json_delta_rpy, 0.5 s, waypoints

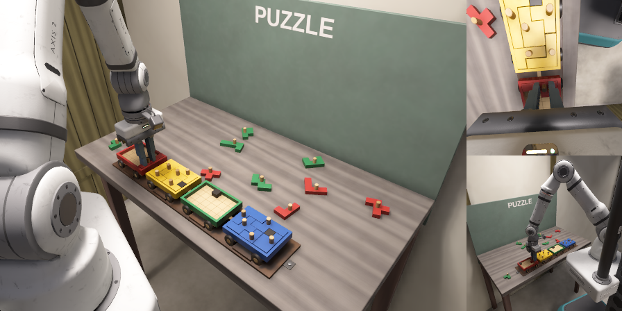R 317 351 57, 0 -1 -100, -97 -24 0, 16. Base. Camera 115 -399 589, 43 69 -58, 84 -55 -3

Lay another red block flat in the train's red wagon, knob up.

{"arm": {"position": {"x": 7.4, "y": -11.8, "z": 26.9}, "rotation": {"roll": 0.0, "pitch": 0.0, "yaw": -0.3}}, "base": {"forward": -0.1, "left": 0.0, "turn_left": 0.0}}
